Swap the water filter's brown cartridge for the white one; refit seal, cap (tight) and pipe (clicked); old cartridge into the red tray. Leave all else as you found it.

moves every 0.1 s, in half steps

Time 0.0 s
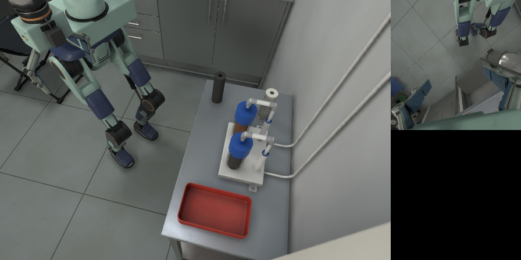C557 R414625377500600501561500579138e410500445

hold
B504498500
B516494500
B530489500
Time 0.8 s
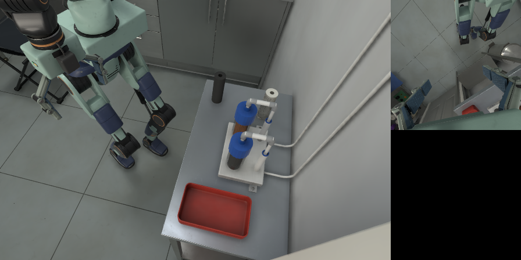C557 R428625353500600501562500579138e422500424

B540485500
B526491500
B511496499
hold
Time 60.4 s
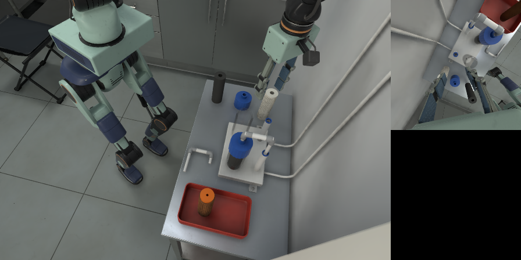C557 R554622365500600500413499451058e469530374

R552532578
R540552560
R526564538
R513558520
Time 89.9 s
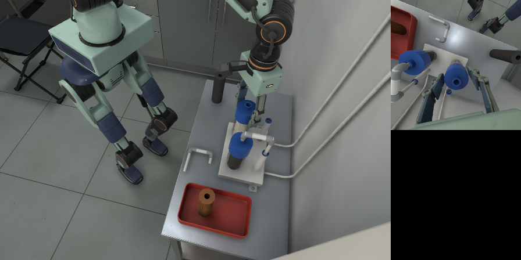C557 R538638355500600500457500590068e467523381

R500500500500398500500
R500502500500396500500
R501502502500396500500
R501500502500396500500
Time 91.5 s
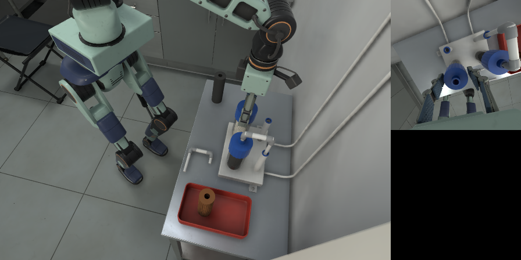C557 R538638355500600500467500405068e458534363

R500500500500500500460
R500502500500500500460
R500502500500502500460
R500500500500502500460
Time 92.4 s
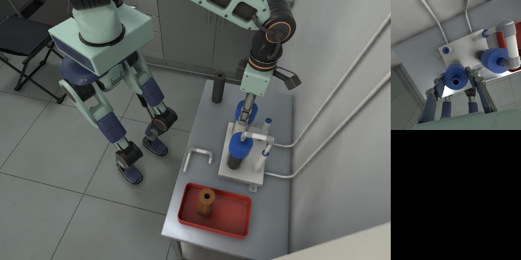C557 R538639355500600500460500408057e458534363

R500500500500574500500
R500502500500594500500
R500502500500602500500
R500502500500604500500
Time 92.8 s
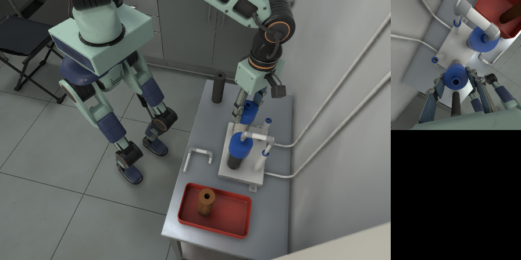C557 R538639356500600500413500451057e460530368

R502502499500604500500
R502502499502604499500
R501502497502604499500
R501502497500602500500
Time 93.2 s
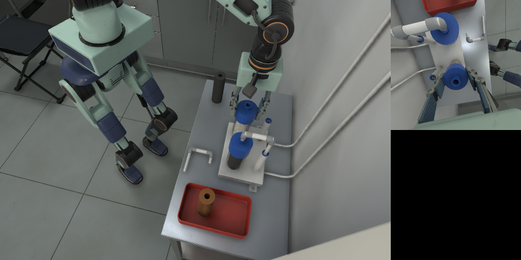C557 R538639356500600500404500529057e464527374

R501502497500604500500
R501502497500604500500
R501502497500602500500e513490523
R499500498500604500500
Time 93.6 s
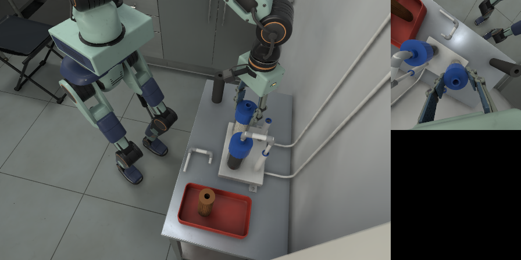C557 R538639356500600500453500588057e467524380

R499500498500606500500
R499500498500606500500
R499500498500604500500
R498500497500602500500
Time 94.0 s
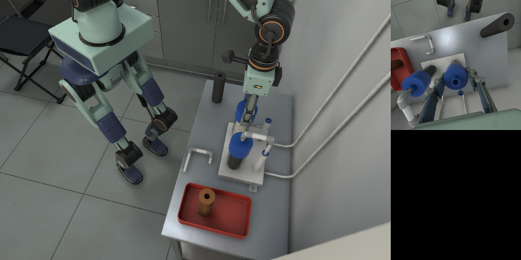C557 R538639355500600500530500595057e471522386

R498500497500604500500
R499500498500604500500
R497500499502604499500
R497500499502604499500
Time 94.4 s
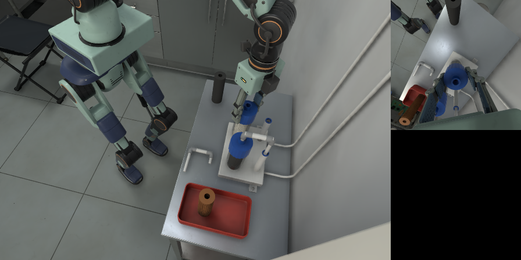C557 R538639355500600500589500546057e474521392

R497500499502606499500e509498518
R497500499502606499500
R497500499500604500500
R497500499500604500500
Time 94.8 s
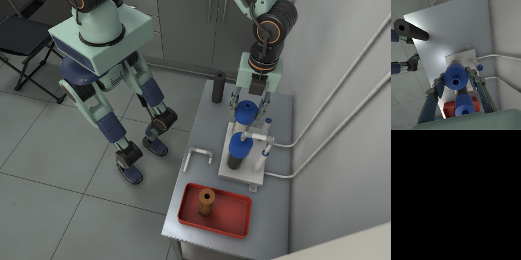C557 R538639355500600500595500468057e477521397

R497500499500604500500
R498500501500604500500
R498500501500602500500
R498500501500602500500
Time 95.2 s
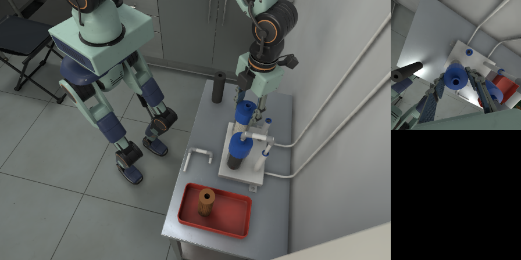C557 R538639355500600500543500410057e481522402

R498500501500602500500
R500500500500602500500
R500500500500582500500
R500500500500560500500
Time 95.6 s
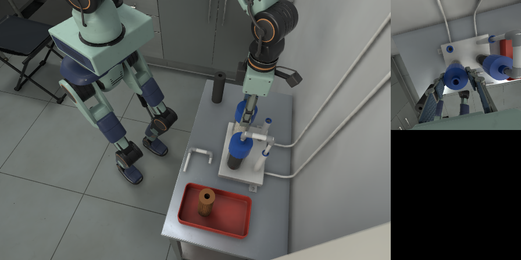C557 R538639356500600500473500404057e484523407

R500500500500532500500
hold
hold
R500500500500500500510
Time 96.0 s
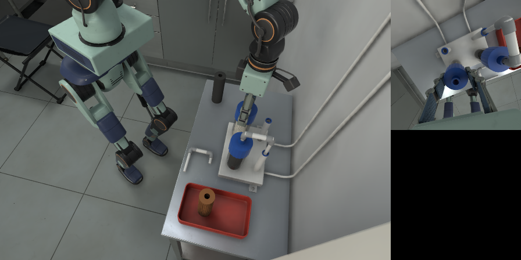C557 R538639356500600500460500408057e485523408

hold
hold
hold
R500500500500496500500
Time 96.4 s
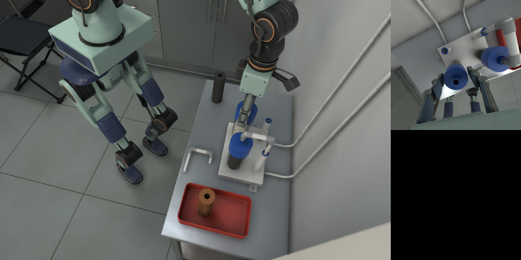C557 R538640356500600500460500408068e485523408

R500500500500478500500
R500500500500454500500
R500498500500426500500
R500498500500406500500e478492471
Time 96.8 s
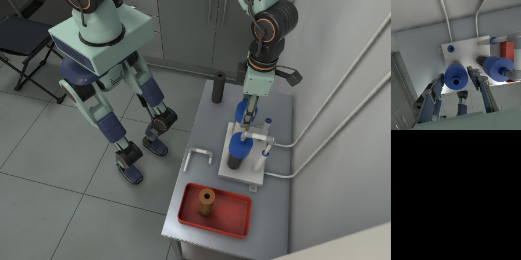C557 R538639356500600500492500400068e483523406

R499500498500398500500
R499500498500396500500
R500500500500396500500
R498500501500396500500
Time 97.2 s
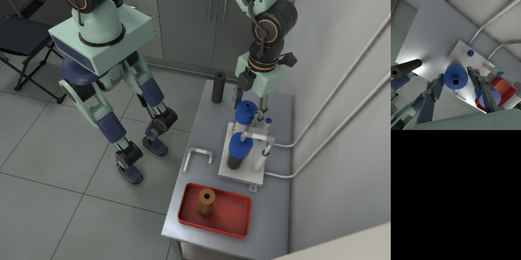C557 R538639355500600500565500424068e479521400

R500500500500396500500
R500500500500396500500
R500500500500396500500
R499500498500394500500
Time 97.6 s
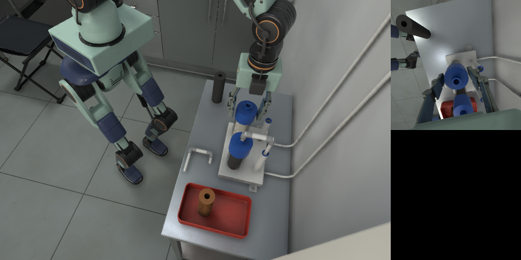C557 R538639355500600500600500493068e476521395

R499500498500394500500
R502500499500398500500
R502500499500396500500
R500500500500396500500
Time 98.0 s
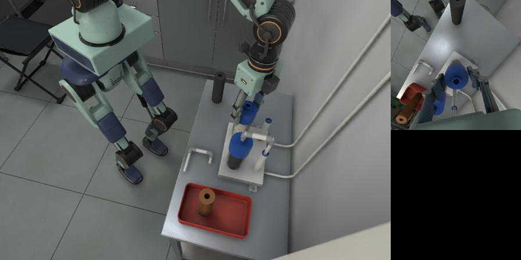C557 R538639355500600500575500566068e473522390

R500500500498396501500
R500500500498396501500
R501500502500398500500e483508468
R500500500500398500500
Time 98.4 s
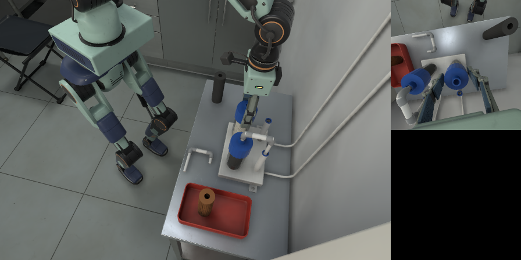C557 R538639355500600500504500600068e469523384

R500502500500398500500
R501502502500394500500
R502500499500394500500
R500500500500394500500
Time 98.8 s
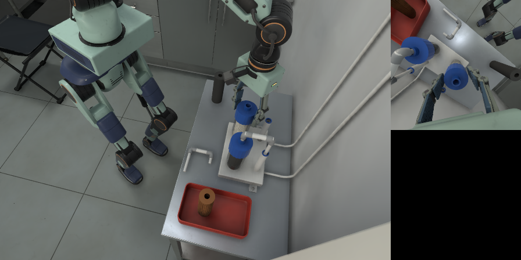C557 R538639355500600500432500573068e466525378

R500500500500398500500
R501500502498396501500
R500500500498396501500
R500500500500396500500
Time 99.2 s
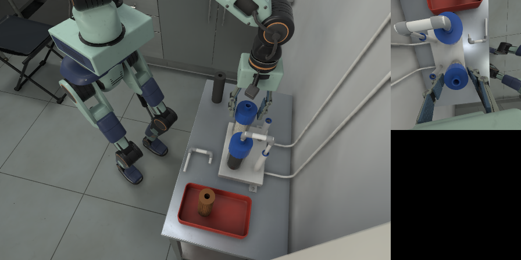C557 R538639355500600500400500503068e463528372

R498502501500396500500e481522467
R499500503500394500500
R498500501500394500500
R500500500500400500500
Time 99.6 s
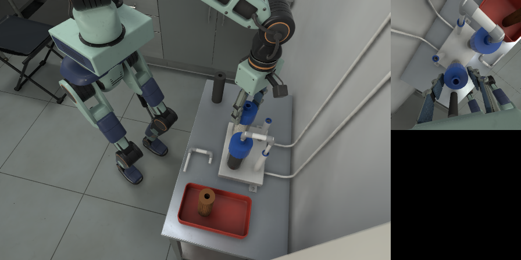C557 R538639356500600500428500430068e459532366

R500502500500420500500
R500502500500442500500
R500500500500468500500
hold
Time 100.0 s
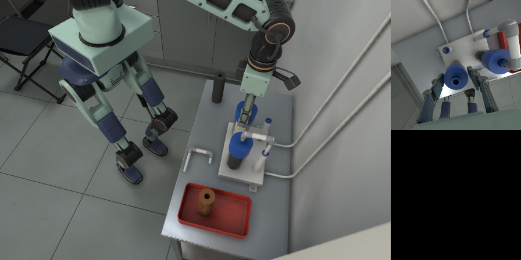C557 R538639356500600500467500406068e458535362

hold
R500500500500502500460
R500500500500500500460
R500500500500500500460
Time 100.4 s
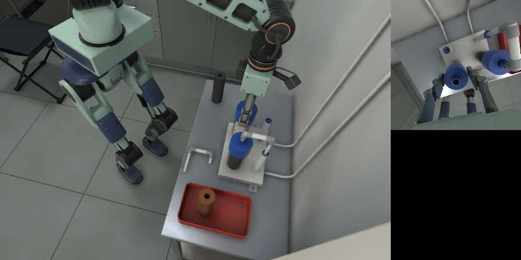C557 R538639356500600500467500406060e458535362

R500500500500500500460
R500500500500500500490
R500500500500500500490
R500500500500504500490
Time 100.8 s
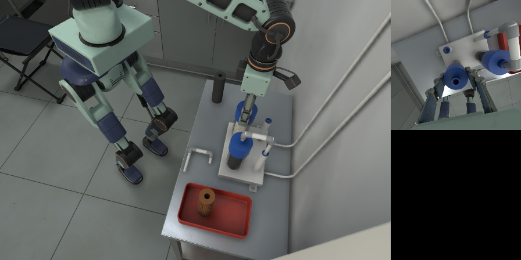C557 R538639355500600500467500406058e458535362

R500502500500522500500
R500502500500546500500
R500502500500574500500
R500502500502594499500
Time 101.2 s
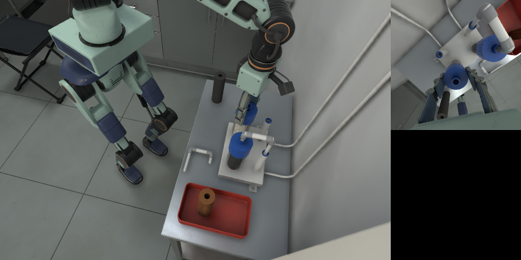C557 R538639356500600500430500428058e459533365

R500502500502602499500
R500502500502602499500e512484521
R502502499502604499500
R502502499502604499500
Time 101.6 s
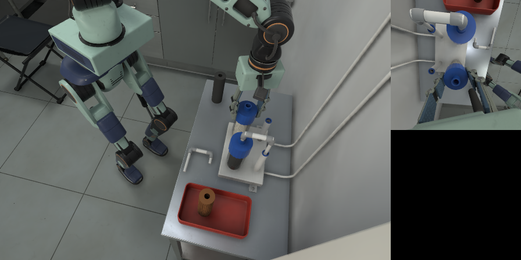C557 R538639356500600500400500499058e462529371

R501502497500604500500
R501502497500604500500
R501502497500606500500
R501502497500604500500
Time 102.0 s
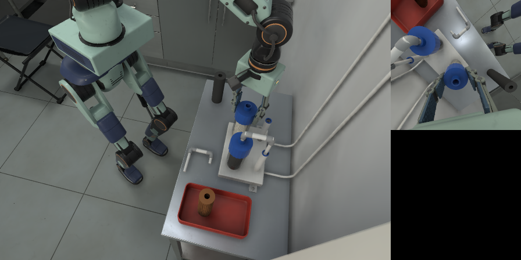C557 R538640356500600500429500570058e466526377

R501502497500602500500
R499502498500604500500
R499502498500606500500
R499502498500606500500
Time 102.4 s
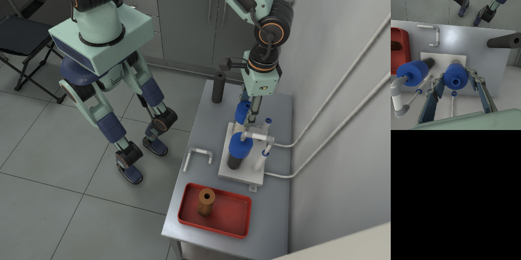C557 R538640355500600500500500600058e469523383

R499502498500602500500
R499502498500604500500e513496520
R499502498501606502500
R499502498501604502500
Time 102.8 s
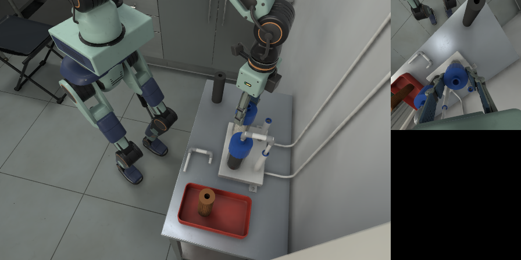C557 R538640355500600500571500570058e472522388

R497502499500604500500
R497502499500604500500
R497502499502604499500
R497502499502604499500
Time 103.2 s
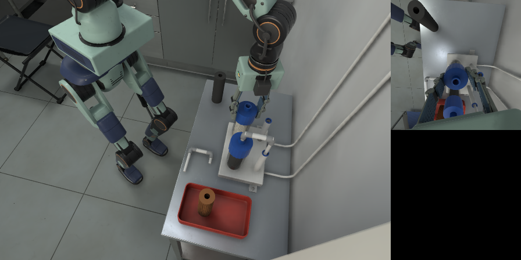C557 R538640355500600500600500498058e476521394

R497502499500604500500
R497502499500604500500
R497502499500604500500
R498502501500604500500
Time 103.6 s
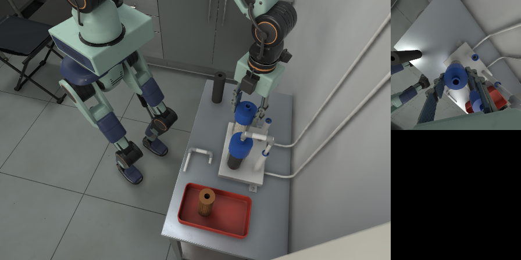C557 R538640355500600501568500427058e479522399

R498502501500602500500
R498502501500602500500
R498502501500604500500
R500502500500600500500e513506520
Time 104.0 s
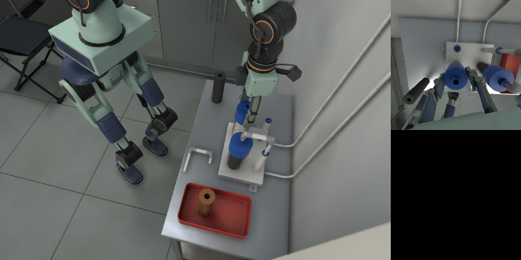C557 R538640355501600500498500400058e483522405

R500502500501582502500
R500502500500562500500
R500502500500536500500
hold
